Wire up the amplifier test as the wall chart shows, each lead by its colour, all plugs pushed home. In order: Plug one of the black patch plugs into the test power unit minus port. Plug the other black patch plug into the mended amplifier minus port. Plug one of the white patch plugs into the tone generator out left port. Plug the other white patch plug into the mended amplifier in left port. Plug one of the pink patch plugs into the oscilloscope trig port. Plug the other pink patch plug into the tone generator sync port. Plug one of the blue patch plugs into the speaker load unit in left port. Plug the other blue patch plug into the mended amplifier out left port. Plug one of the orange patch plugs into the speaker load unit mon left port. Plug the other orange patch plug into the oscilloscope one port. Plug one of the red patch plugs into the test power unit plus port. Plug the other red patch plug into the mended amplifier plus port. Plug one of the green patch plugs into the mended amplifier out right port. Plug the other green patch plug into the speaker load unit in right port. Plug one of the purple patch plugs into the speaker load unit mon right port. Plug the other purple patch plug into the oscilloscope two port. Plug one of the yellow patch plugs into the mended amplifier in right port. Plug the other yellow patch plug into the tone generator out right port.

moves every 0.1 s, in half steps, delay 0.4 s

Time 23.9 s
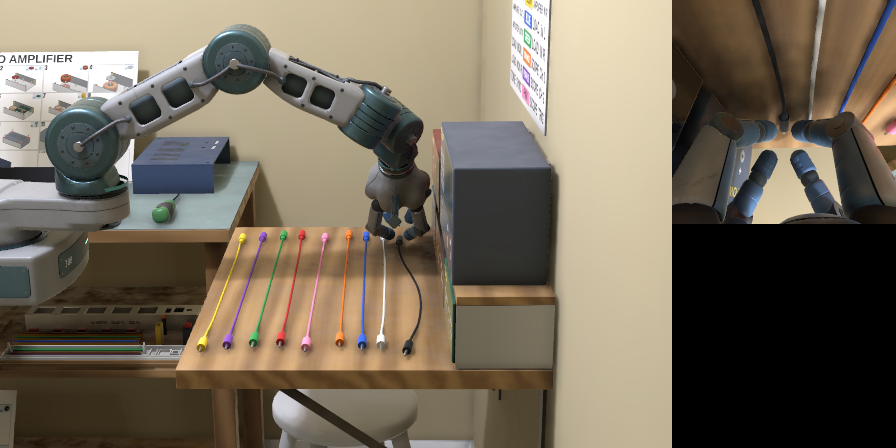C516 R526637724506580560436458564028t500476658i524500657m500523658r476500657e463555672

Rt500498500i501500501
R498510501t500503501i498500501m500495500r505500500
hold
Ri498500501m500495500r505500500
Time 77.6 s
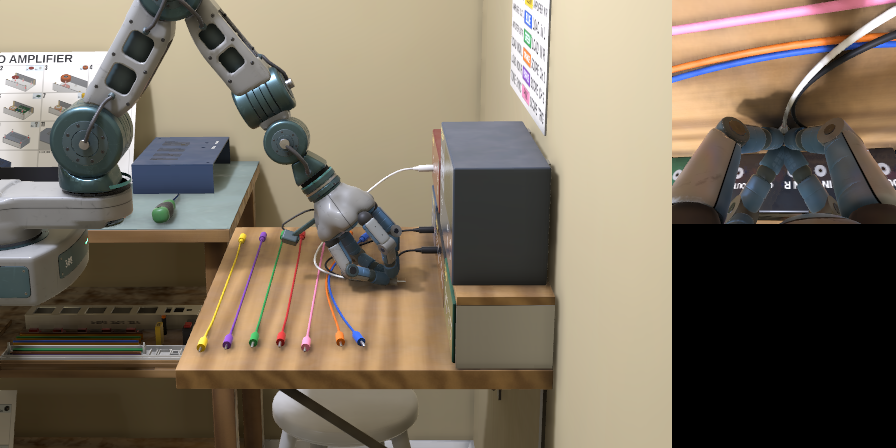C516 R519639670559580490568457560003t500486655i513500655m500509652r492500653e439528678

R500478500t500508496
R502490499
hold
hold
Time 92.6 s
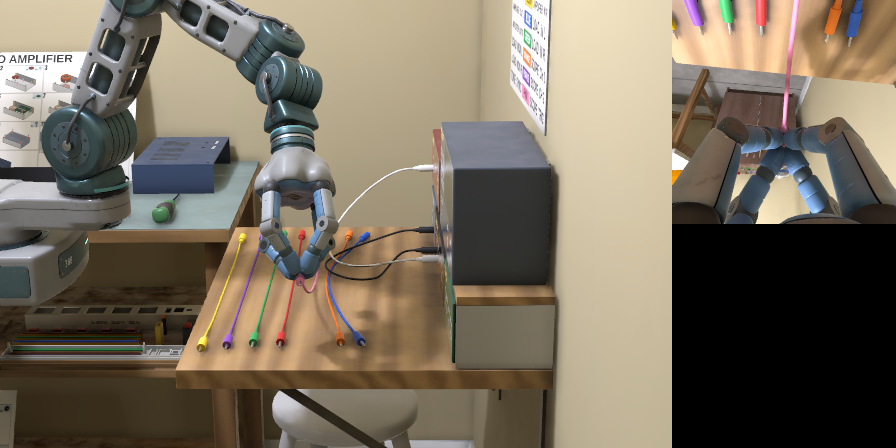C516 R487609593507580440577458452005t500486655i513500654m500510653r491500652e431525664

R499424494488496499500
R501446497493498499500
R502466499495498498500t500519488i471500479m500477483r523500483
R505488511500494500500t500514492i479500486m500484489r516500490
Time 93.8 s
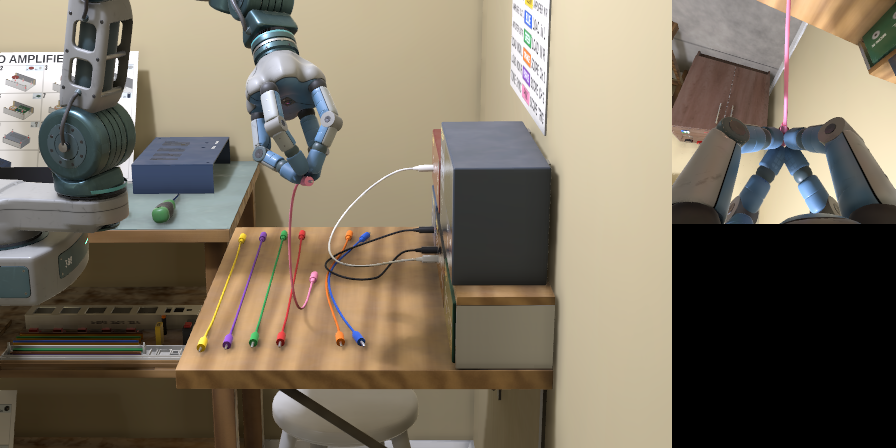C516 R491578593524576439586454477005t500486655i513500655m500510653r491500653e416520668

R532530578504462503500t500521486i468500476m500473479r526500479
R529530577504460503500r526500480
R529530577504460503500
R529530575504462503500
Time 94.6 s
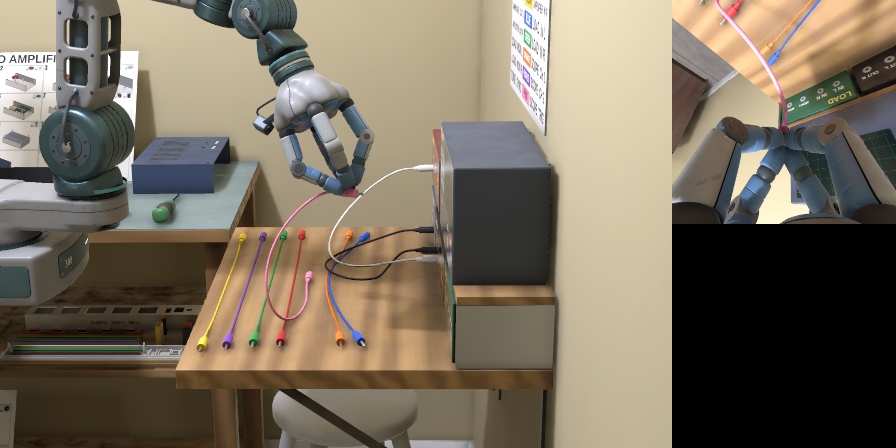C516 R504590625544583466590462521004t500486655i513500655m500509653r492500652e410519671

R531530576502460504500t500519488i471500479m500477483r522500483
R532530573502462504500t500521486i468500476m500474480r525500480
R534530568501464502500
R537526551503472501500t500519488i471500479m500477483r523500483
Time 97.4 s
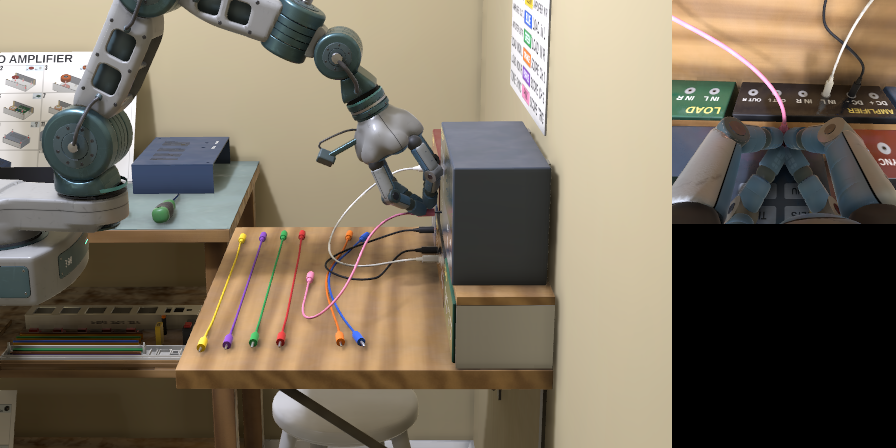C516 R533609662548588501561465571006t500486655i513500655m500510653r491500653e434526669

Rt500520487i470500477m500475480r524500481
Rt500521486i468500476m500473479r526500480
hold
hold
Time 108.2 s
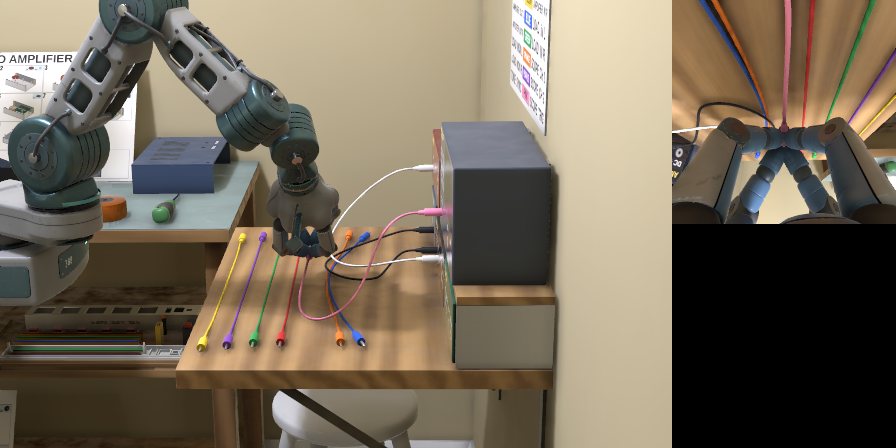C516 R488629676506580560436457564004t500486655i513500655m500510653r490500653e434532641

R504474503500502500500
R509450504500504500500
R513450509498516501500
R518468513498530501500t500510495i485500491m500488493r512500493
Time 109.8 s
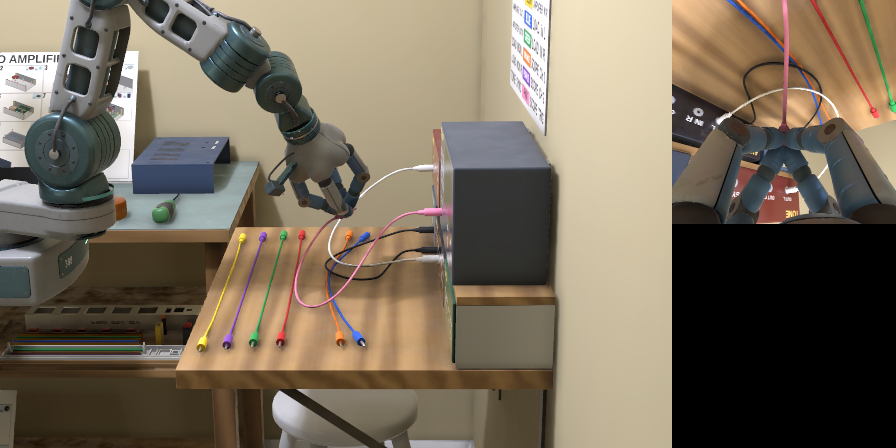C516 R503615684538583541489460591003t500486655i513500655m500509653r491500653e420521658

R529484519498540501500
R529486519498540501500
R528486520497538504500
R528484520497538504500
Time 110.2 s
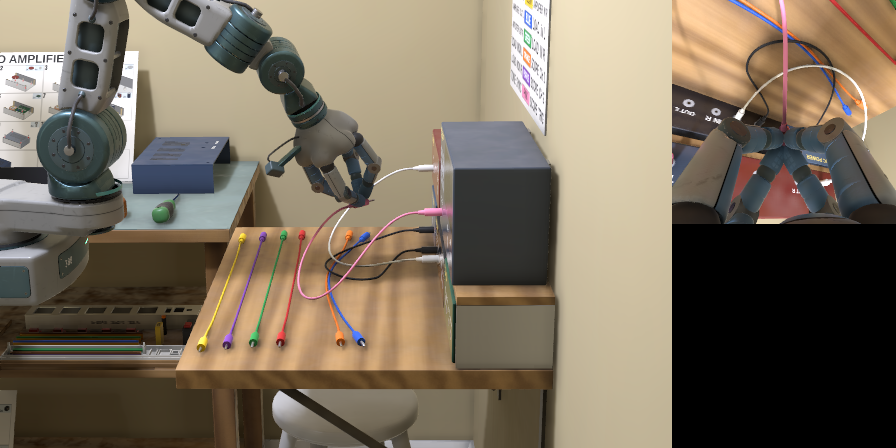C516 R509611688546584527517462591003t500486655i513500655m500508653r491500653e417520667

R529486519499540503500
R530490516499538503500
R536496513498528501500
R538502510498518501500
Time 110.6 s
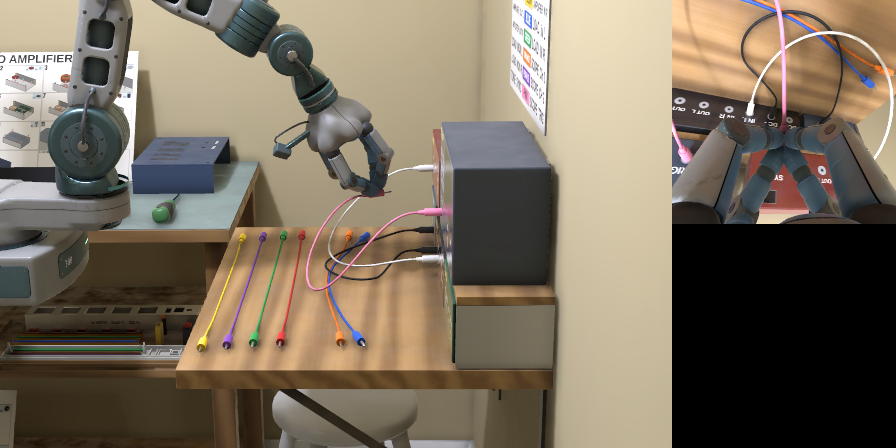C516 R515608691550586513542463583003t500486655i513500655m500508653r491500653e418520675

R540508505t500520487i470500478m500476482r525500481
R538510501t500515491i477500485m500483488r518500488
R524508499t500510495i485500491m500490494r510500494
R511504499t500509496i486500492m500491495r509500495
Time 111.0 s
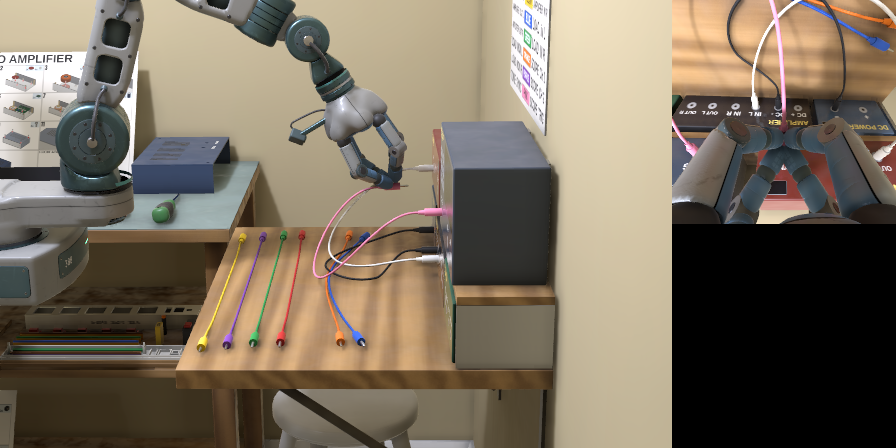C516 R522607694550586500561464571003t500486655i514500655m500508653r491500653e423521683

Rm500491495
hold
hold
hold
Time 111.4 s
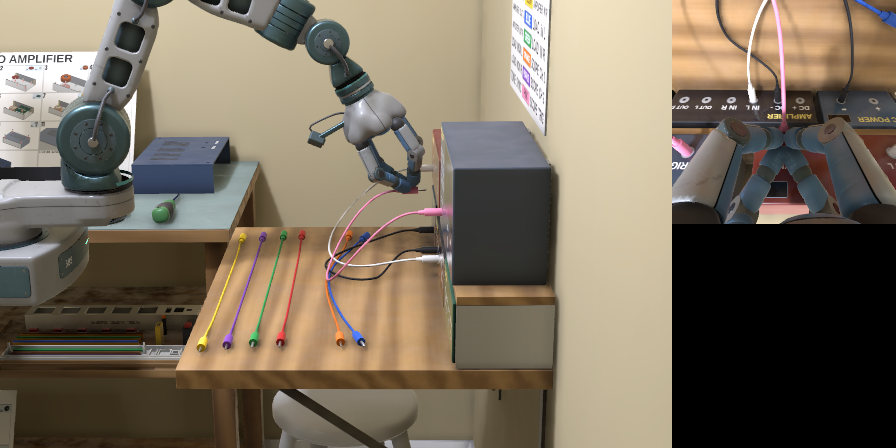C516 R529608694550587499563465569004t500486655i514500655m500509653r491500653e430524685

R509498500500504500500
R515498499500506500500
R516500501
R513500498
R511498499
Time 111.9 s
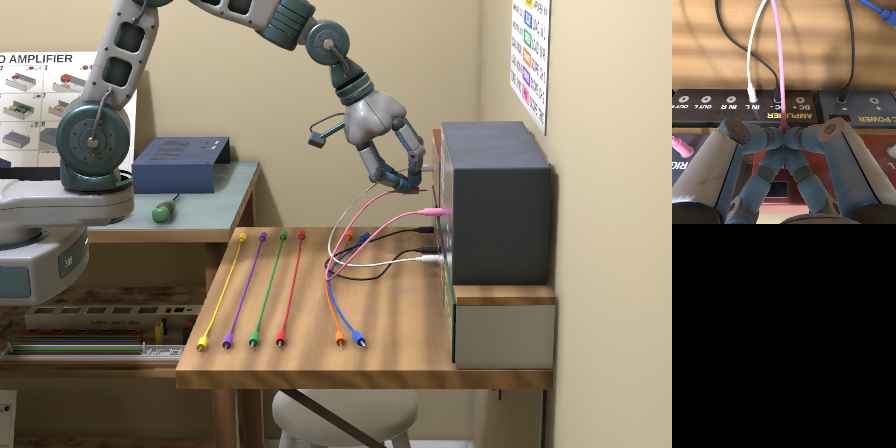C516 R529608694550587499563465569004t500486656i514500655m500510653r490500654e430524685

R508500498
R509500500
R509500500
R508500498
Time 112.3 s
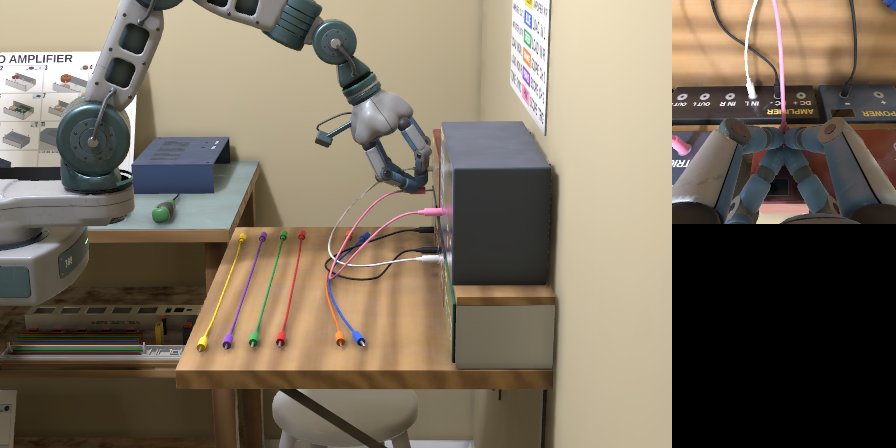C516 R532608694550587498565465568004t500486656i514500655m500510653r490500654e433525686

R508498498
Rt500511493i482500489m500487492r513500491
Rt500514492i478500486m500483489r517500489
Rt500516490i475500483m500480486r521500486
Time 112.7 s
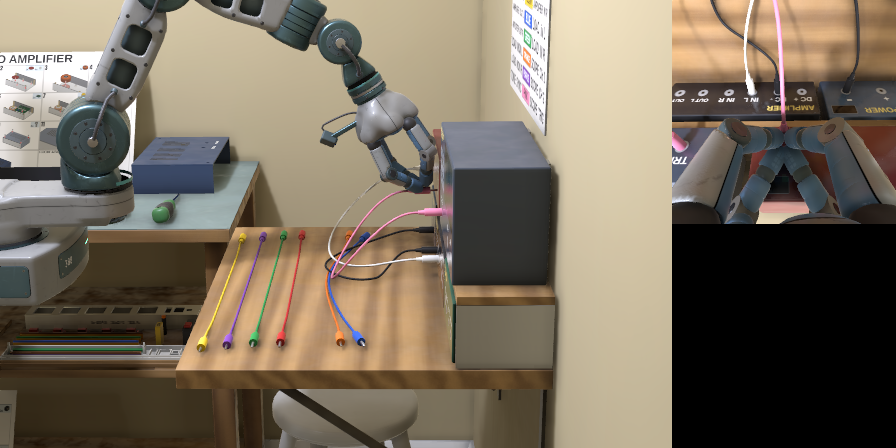C516 R534608694550587498565465568004t500486656i514500655m500510653r490500654e435526686

Rt500519488i471500480m500477483r523500483
Rt500521486i468500476m500474480r526500480
Rt500522485i467500474m500473478r528500478
R506498499501500497500i467500475m500473479
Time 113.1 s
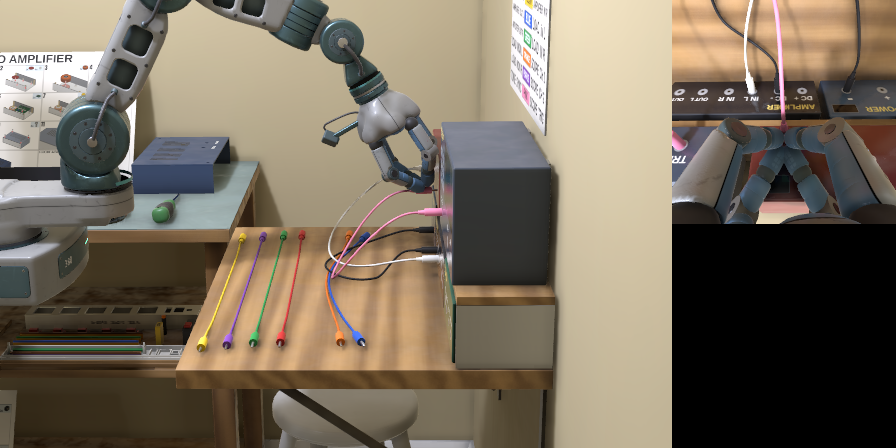C516 R534608694550587498565465568004t500487655i514500655m500509653r491500653e435526686

R509496500500500496500
R513496500500500487500
R512496501498500474500
R511494499500500464500
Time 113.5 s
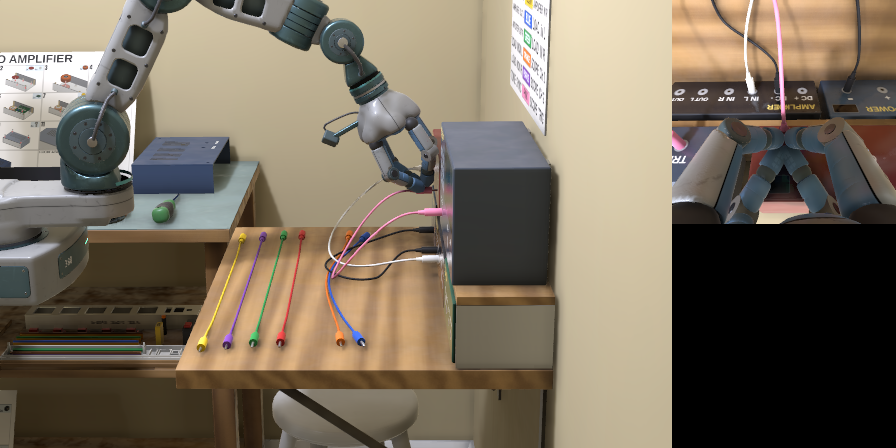C516 R534608694550587498565465568003t500487655i514500655m500508652r491500653e435526686

R515496499500500460500
R520496499499500458500
R520496499499502458500
R521496498499500467500
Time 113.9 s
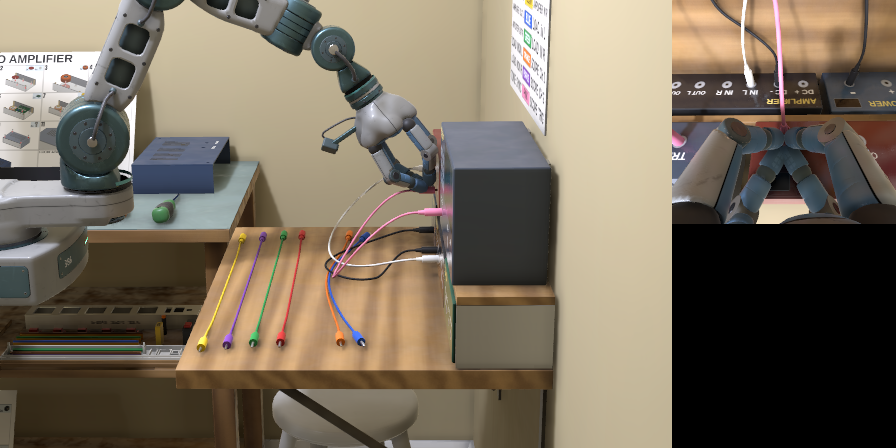C516 R535608694559581497560458568003t500487655i514500655m500508652r491500653e433525686

hold
R521494498500500491500
hold
hold
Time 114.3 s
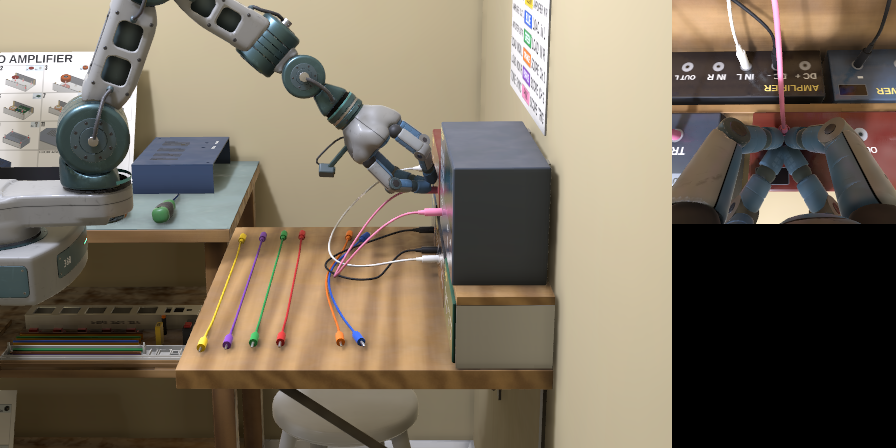C516 R536608694578563496548445568003t500486655i514500655m500508652r491500653e430523687

R515498499t500520488i470500478m500476483r524500482
R507500501t500508495i484500490m500490494r510500493
R503500501t500495500i503500499m500508502r492500502
R500500500t500490502i510500502m500515504r485500504
R497502499t500489503i511500503m500514504
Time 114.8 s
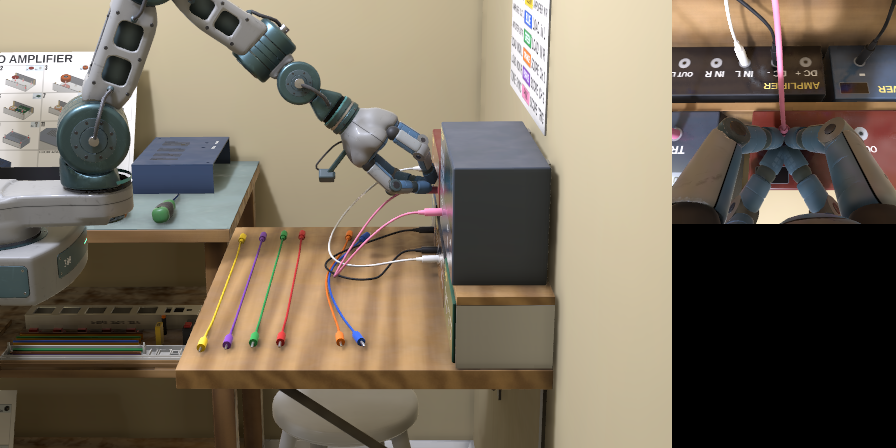C516 R536608694579561497546444569003t500486655i514500655m500508652r491500653e430523688

R496500500t500490504i512500504m500513505r487500505
R491488500t500496501i508500502m500511504r488500504
R482472500t500501500i502500500m500511504r489500504
R466460495501502502500t500502499i498500499m500509503r491500503
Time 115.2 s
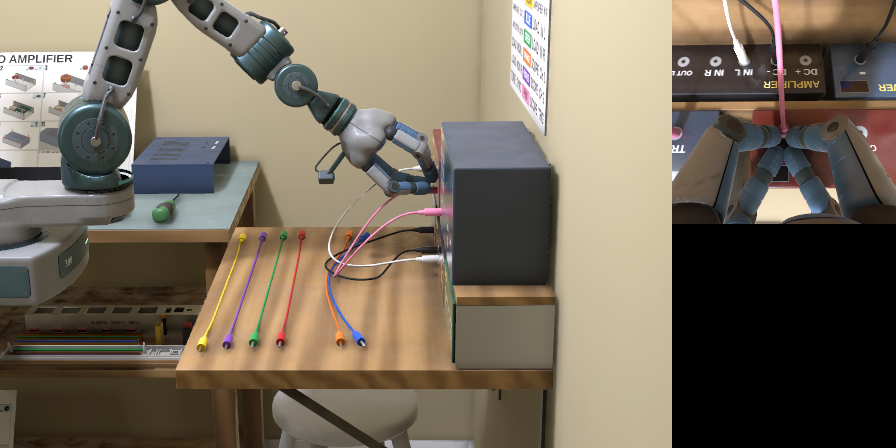C516 R536608694580559496545443569014t500481656i518500655m500514653r486500654e429523688

R453458486502506504500m500502501r498500501e436482496
R452476470502514513500m500498500r503500500
R457498454504522522500m500496499r504500499
R464512442505528529500
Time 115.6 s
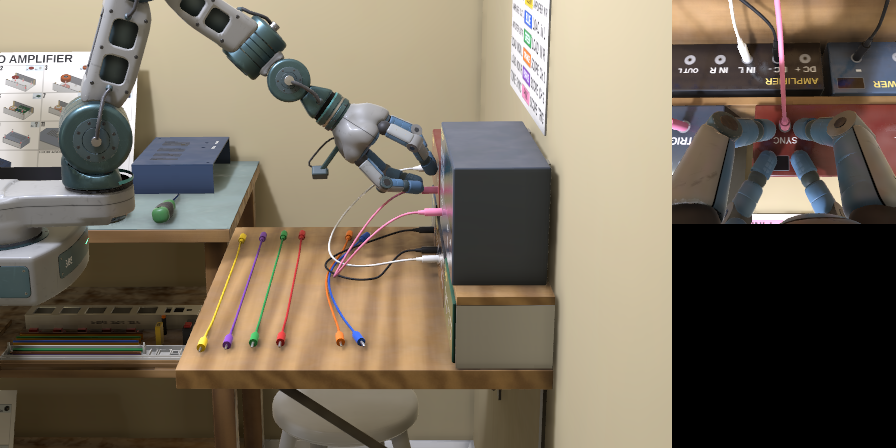C516 R532604694581559496545443568031t500475658i527500658m500526658r474500658e425522687

R466516436505530529500
R468518436504530527500
R472520431503532523500
R480522425503536514500
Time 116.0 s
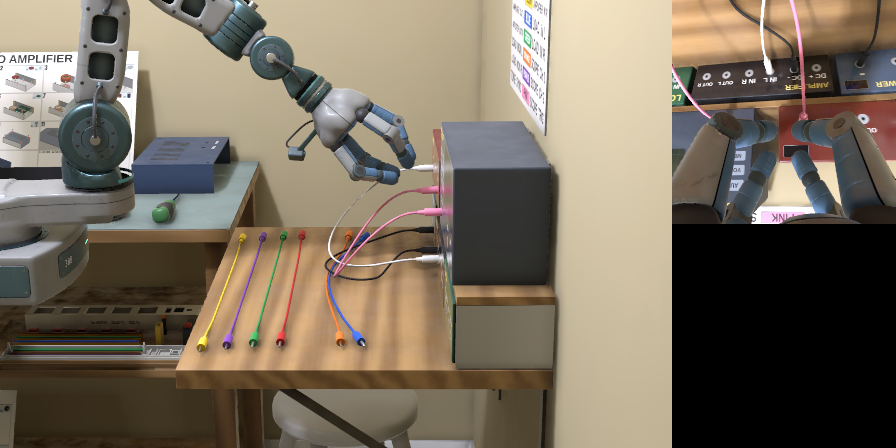C516 R523601687573567489558446561030t500476657i525500657m500525658r475500658e415519686

R483524421501538506500
R488526419500540500500
R491526415500540500500
R496526415500540500500
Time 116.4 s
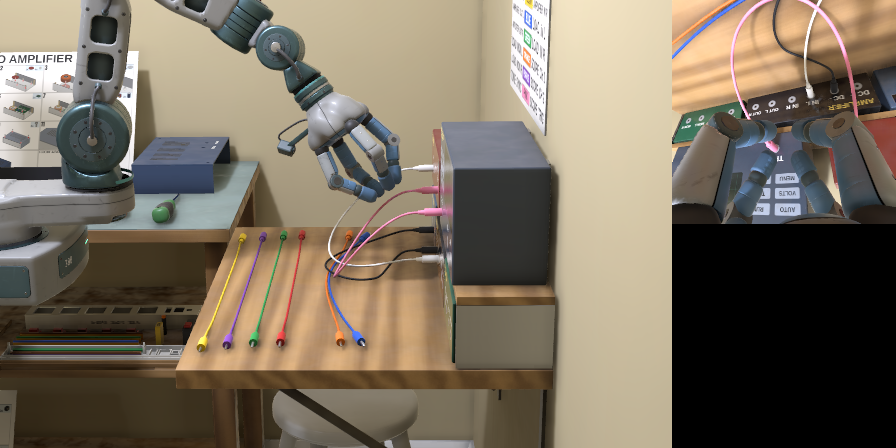C516 R516605672556579477579457544029t500476657i524500657m500524658r476500658e415519685

R495524413498540501500
R493524414498540501500
R492526417500538500500
R489526416499538498500
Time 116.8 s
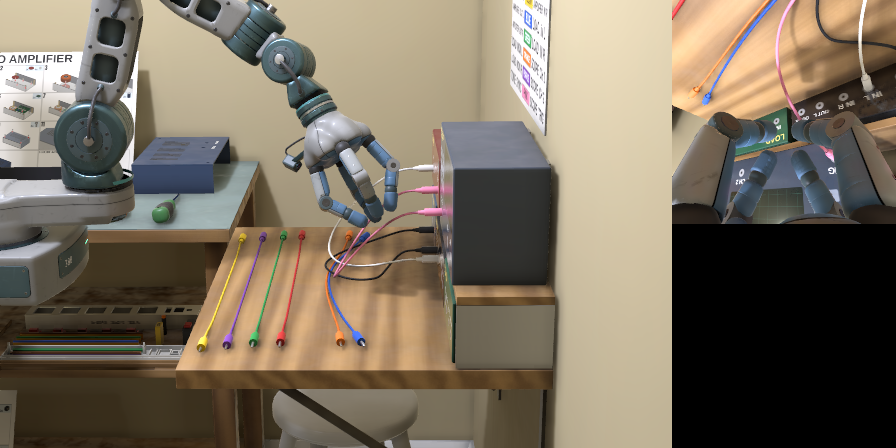C516 R513611654547580463589457519029t500476657i524500657m500524658r476500658e421520684

R487524415499540498500
R484524414498540501500
R481526418498538501500
R487532437500528500500
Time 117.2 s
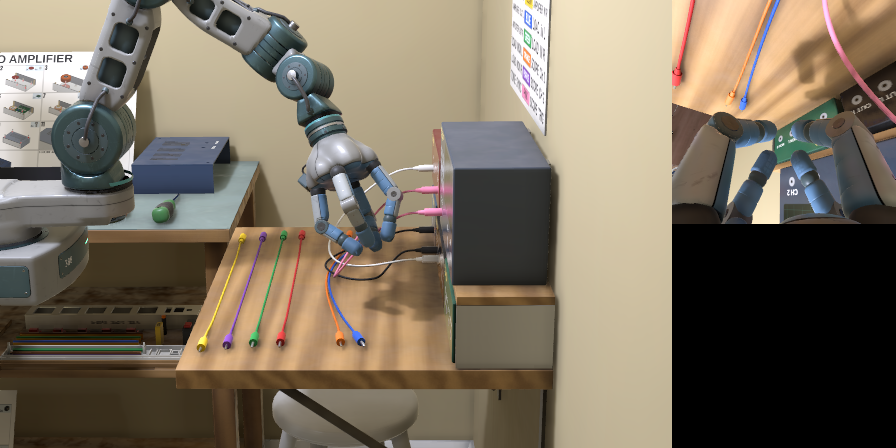C516 R511616636534580451590458493029t500476657i524500657m500524658r476500658e431524681

R488534459499518498500
R495524480499510498500
R498510492
hold
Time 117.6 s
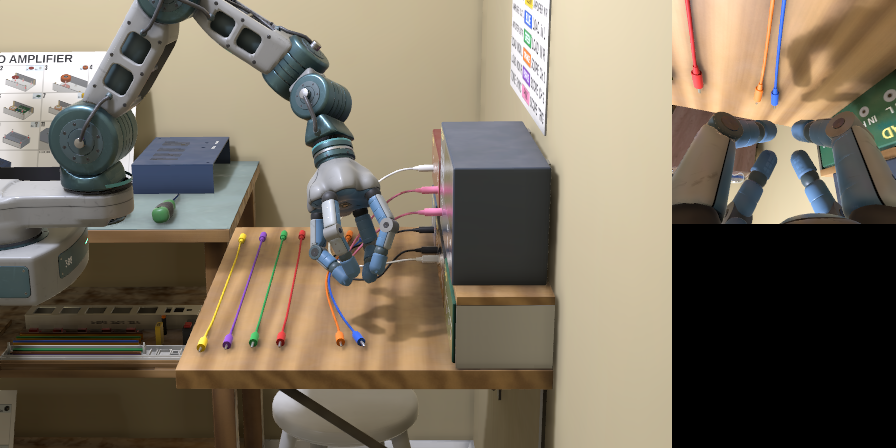C516 R507622618518580443585458468029t500476657i524500657m500524658r476500658e440529675

R500500500
hold
hold
hold
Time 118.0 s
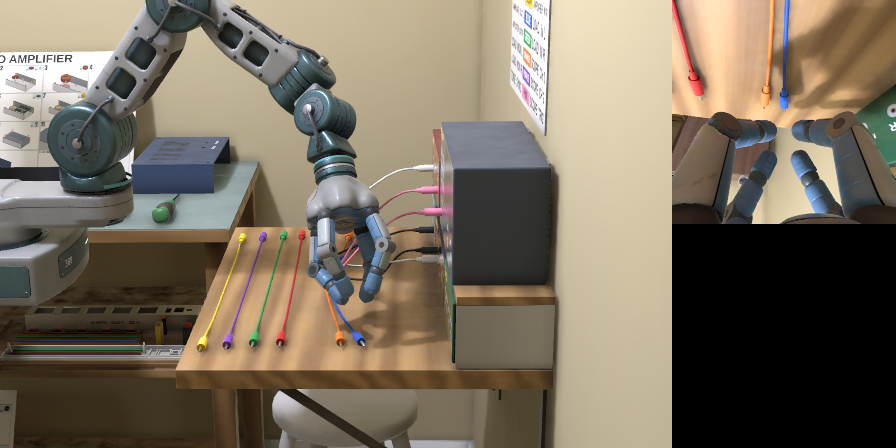C516 R506626614515580442582457463029t500476657i524500657m500524658r476500658e444532672

R504522496
R511544490
R511552490
R505542497
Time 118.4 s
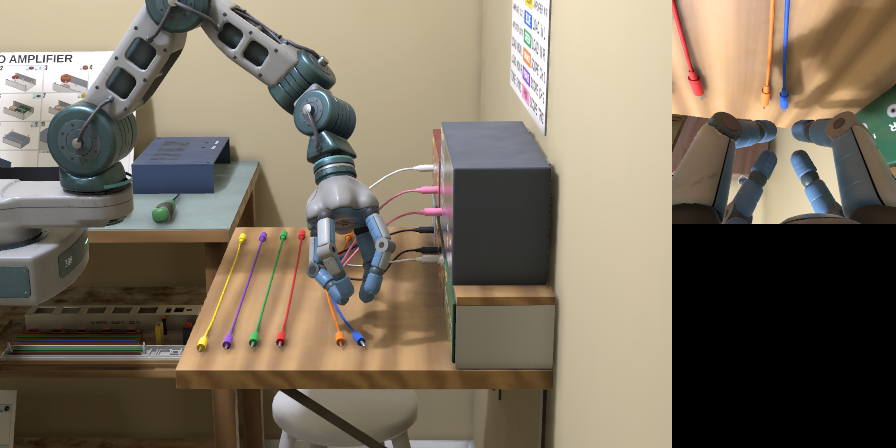C516 R506626614515580442582457463029t500476657i524500657m500524658r476500658e444532672

R501530502500500500500
R500522500
R500516500
R500512500
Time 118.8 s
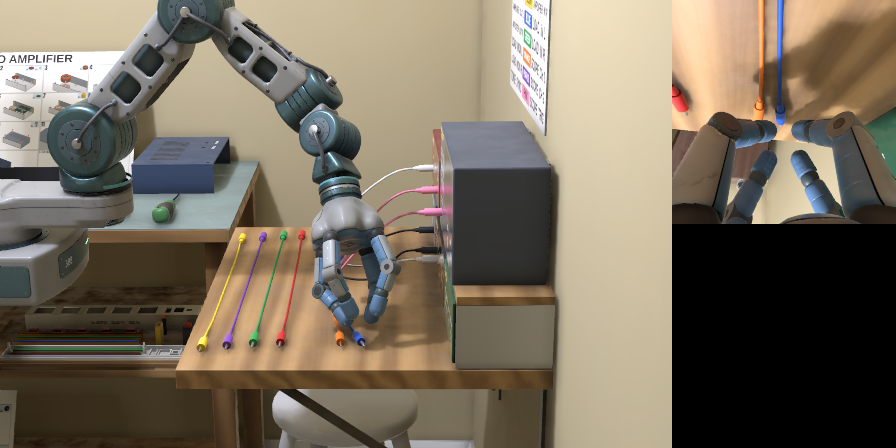C516 R507633613515580442583457463029t500476657i524500657m500524658r476500658e448535671

R500512500
R499512498t500497502
R497510499t500497501
Rt500502501i498500501m500495500r506500500
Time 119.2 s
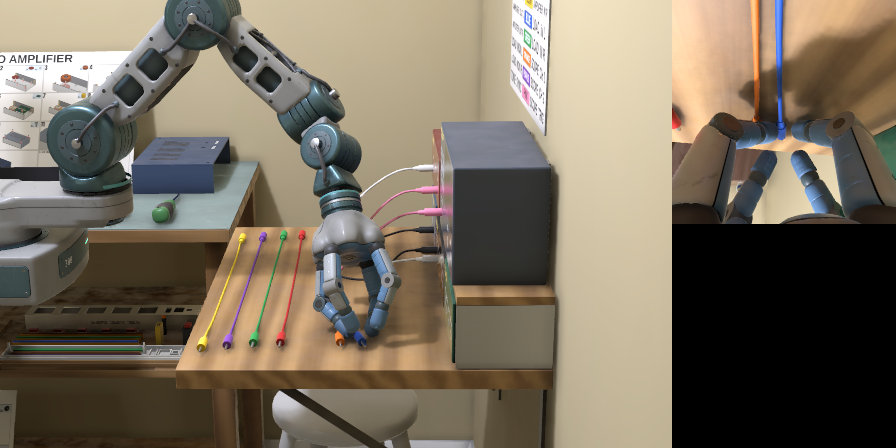C516 R507638613515580442583457463026t500479656i524500657m500524658r476500658e451538670

Rt500503501
Ri498500501m500495500
Rt500503501i498500501m500495500r505500500
Ri498500501
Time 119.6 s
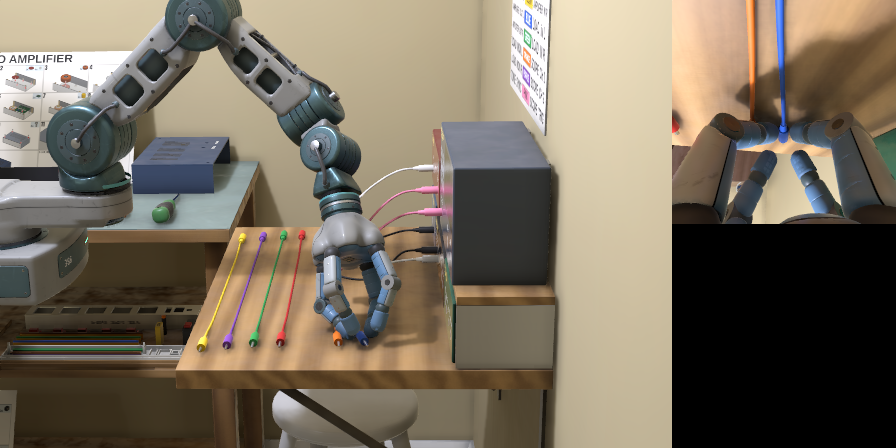C516 R508639613515580442582457463026t500479656i522500656m500524658r476500658e452538670

Rt500499501i500500501m500499500r501500500
Rt500509496i487500494m500486493r515500493
Rt500516491i476500486m500475485r525500485
Ri477500487m500477486r523500486
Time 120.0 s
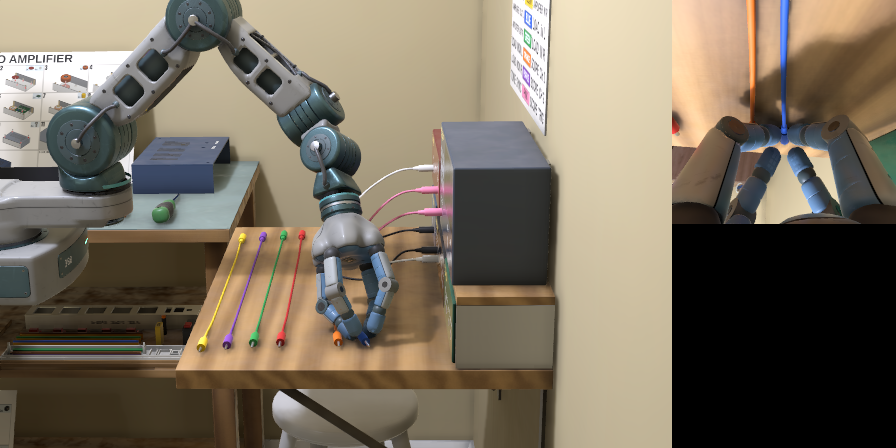C516 R508639613515580442582457463016t500483657i518500657m500518658r482500658e452539670

Rt500512494i482500490m500487492r513500492
Rt500510495i485500492m500490494r510500494
Rt500509496i487500493m500491495r509500495
Rt500515491i477500486m500482488r518500488
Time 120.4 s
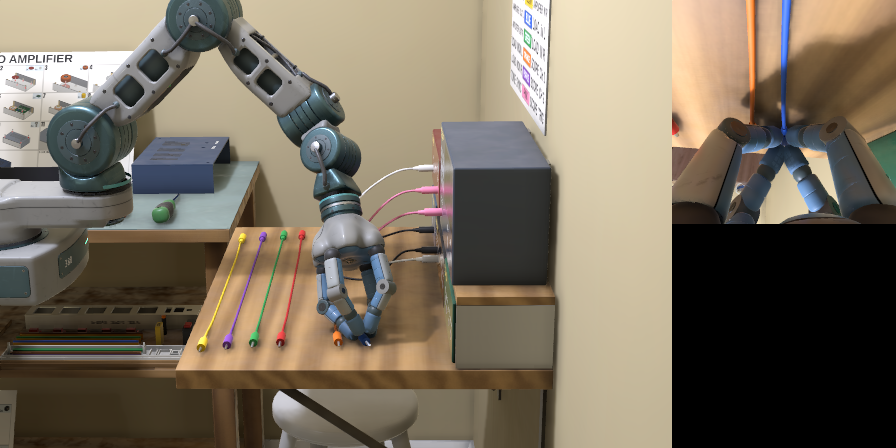C516 R508640613515580442583457463005t500485656i516500656m500510654r491500654e452539670

Rt500523485i466500475m500471477r530500477
Rt500524484i465500474m500470476r531500476
R498504496
Rt500522486i467500476
hold
R498500496
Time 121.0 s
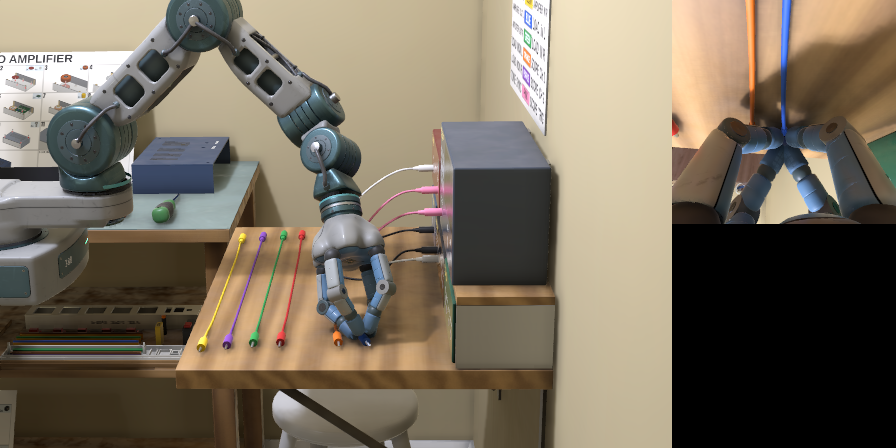C516 R508640613515580442583457463004t500486656i515500656m500509654r491500654e452539670

R498490496
R499480498
R500472500t500518489i473500482m500476483r524500482
R500468500t500512494i481500489m500484490r516500490
R500464500t500509496i486500493m500489494r511500494
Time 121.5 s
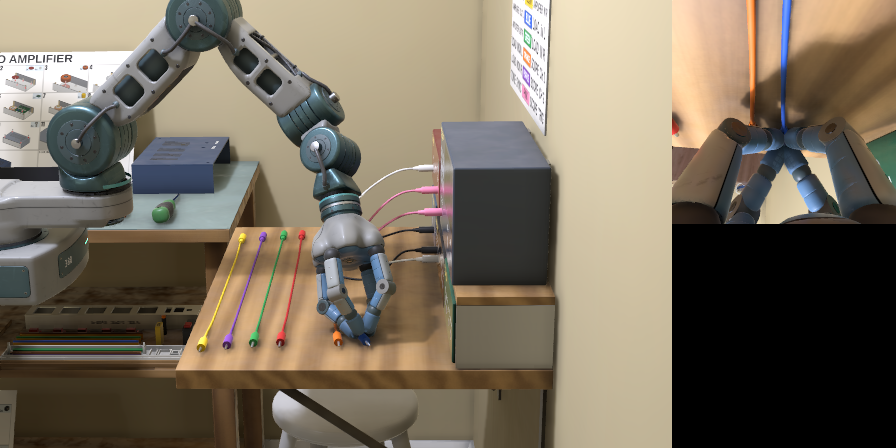C516 R507639613515580442583457463002t500487655i514500655m500509653r492500654e451538670

R500468500
R500478500r512500493
R502490499
hold
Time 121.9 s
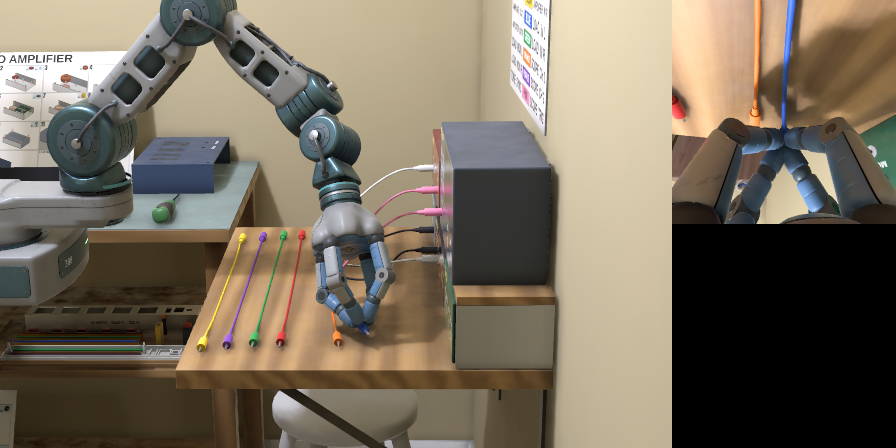C516 R507634613515580442583457463003t500487655i514500655m500509654r492500654e449536671

R500500500
hold
hold
R500472496
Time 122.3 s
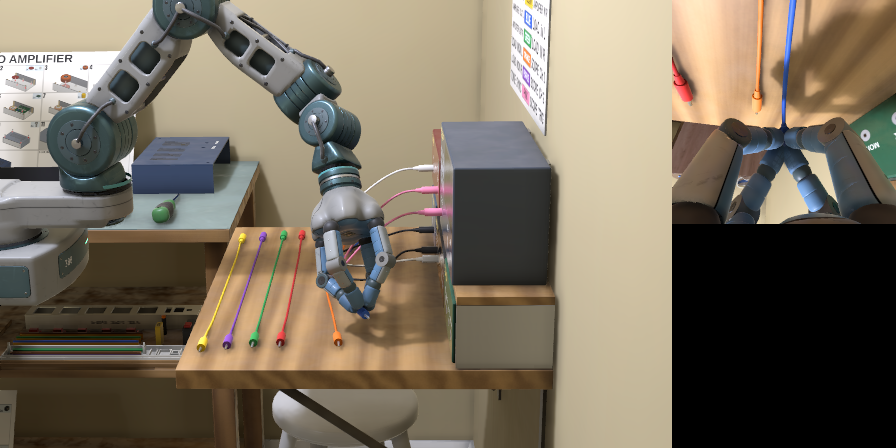C516 R507629613515580442583457463004t500487656i514500656m500510654r491500655e447534671

R498442487
R497424468500504500500t500511494i484500490m500486491r514500491
R497422450500506500500t500509495i486500492m500488493r512500492
R501420435500506500500t500512493i482500489m500484490r516500489
R497418428500506500500t500509495i486500492m500488493r512500493
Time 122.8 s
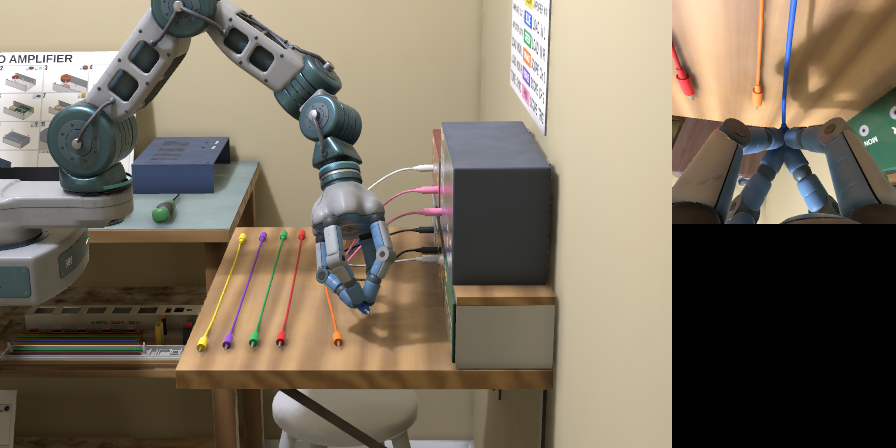C516 R508626612515580442583457463004t500487656i514500656m500510654r491500655e446533671

R498416425500506500500
R497412428498506501500
R497406441493504499500t500512493i482500489m500484490r516500490
R499400458487502496500t500514492i478500486m500480487r519500487
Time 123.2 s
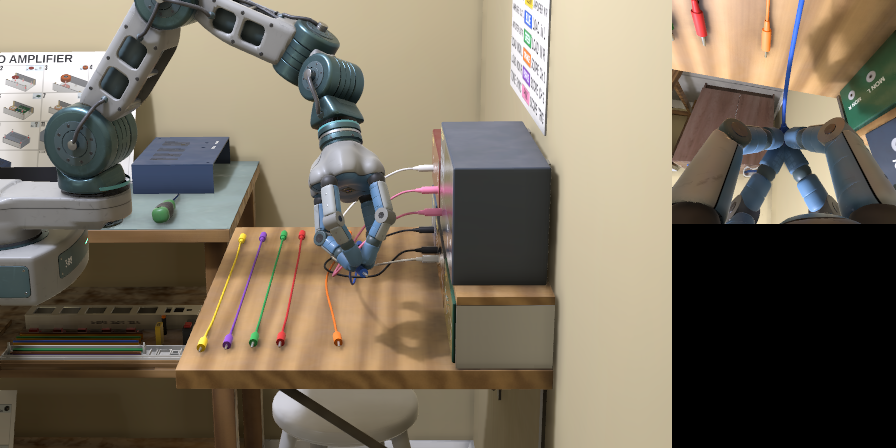C516 R507609601513580441581457460004t500487656i514500655m500510654r491500654e441530667

R500394478479500495500t500517490i475500483m500477484r523500484
R498392487476498496500t500519488i471500480m500474481r526500481
R499390494476496496500t500521486i468500477m500471478r529500478
R500390496475498495500t500522485i467500475m500470476r530500476
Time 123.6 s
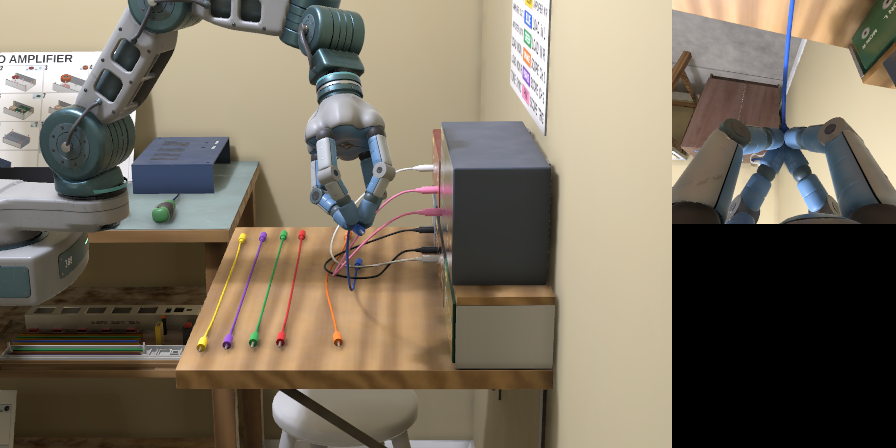C516 R506589587512578439580456459004t500487656i514500655m500510654r491500654e440530661

R500392496475498495500
R500400496476498496500
R500416496480498496500
R501438497485498496500
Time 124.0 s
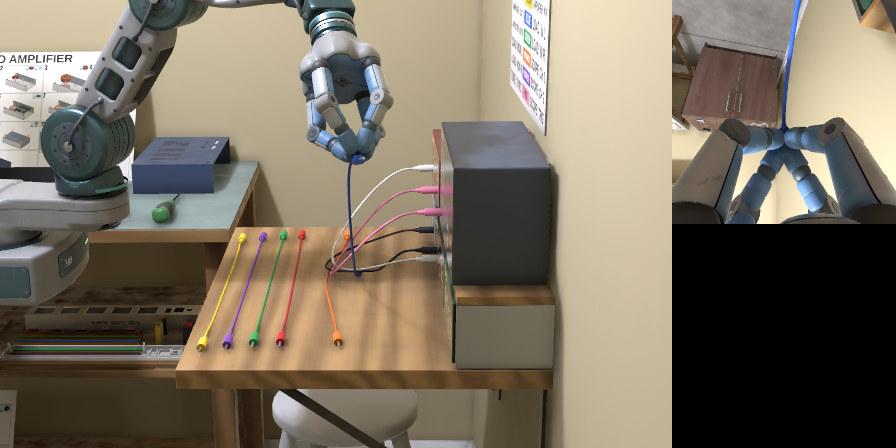C516 R506566584516568428579448468003t500487655i514500655m500509654r492500654e440530663

R502464499491498500500
R502486504499496503500t500520487i469500478m500473480r527500479
R506516513512490505500t500516490i475500483m500478485r522500484
R506538521520484508500t500515491i476500484m500479486r521500485
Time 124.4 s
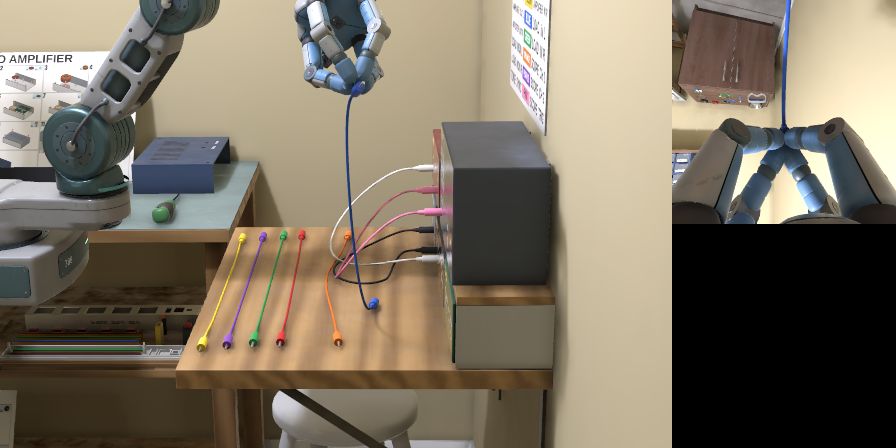C516 R506546583519556419578441478002t500487655i514500655m500509654r492500654e443532666

R505550529525478510500t500511494i482500489m500485491r515500490
R505556533528476511500t500514492i478500486m500481487r519500487
R505558533530474512500t500516490i475500483m500478484r522500484
R507560532529474513500t500519488i471500480m500474481r526500481
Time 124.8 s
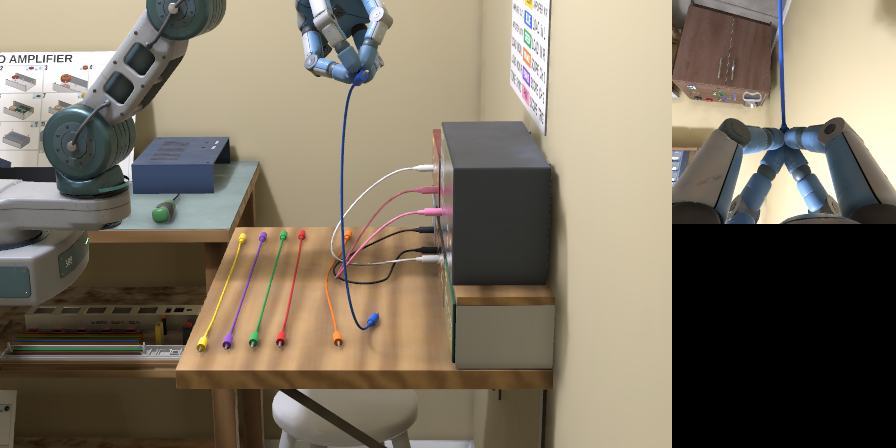C516 R507546585522559422580444480003t500487655i514500655m500509654r491500654e446534665

R505564533523472511500t500521486i468500476m500471477r529500477e453478486
R509572540518468509500t500522485i467500475m500470476r530500476e445476489
R508584547513464507500e442476491
R510592551509460504500e447482493
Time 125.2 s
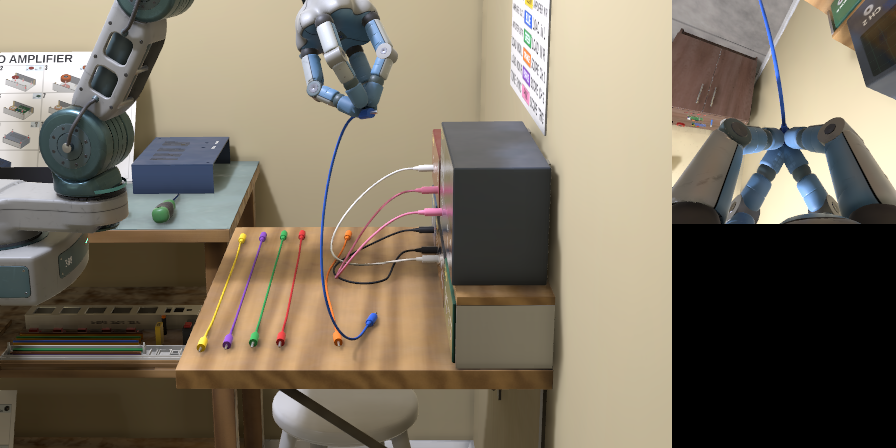C516 R508558592529574440587454484003t500487655i514500655m500509654r491500654e435527664

R512594555507458501500
R510594555505458502500
R509594554505460502500
R511594553505460502500
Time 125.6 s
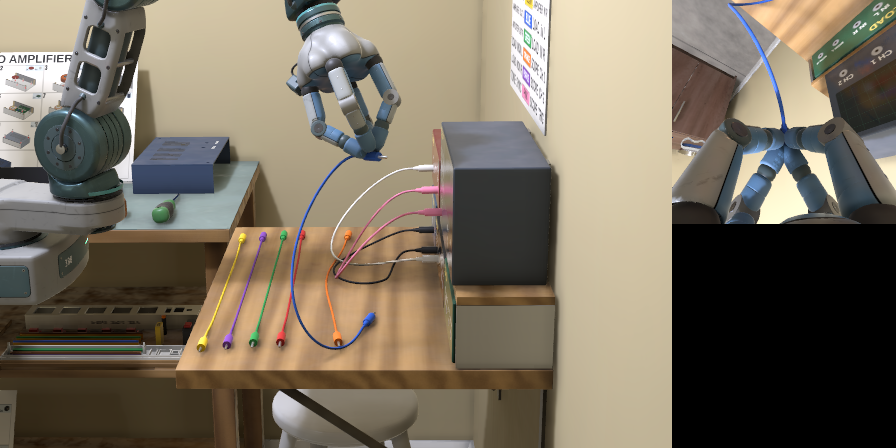C516 R510574601535582455592461501002t500488655i514500655m500509654r492500654e425522661

R512594555504458503500
R511594553504460503500
R511594553504460503500
R512592552504460503500
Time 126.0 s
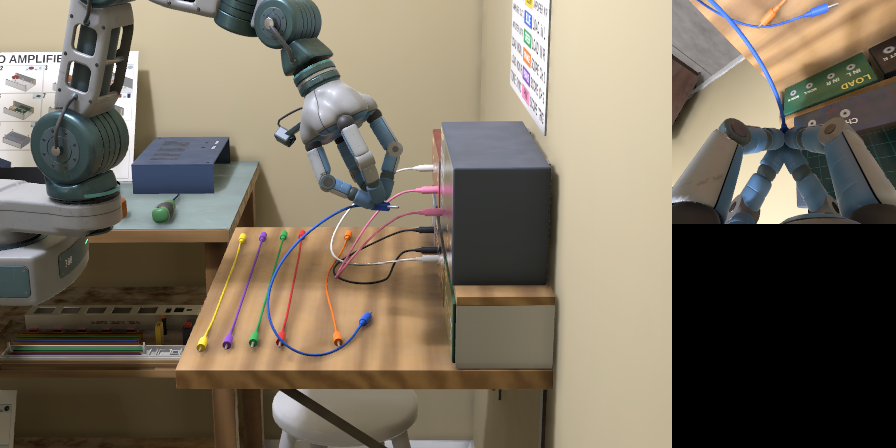C516 R513594612545584469589462526002t500488655i514500655m500509654r492500654e420521660

R513590549502460504500
R515582544501464502500
R521566534503474501500
R529548521503484501500
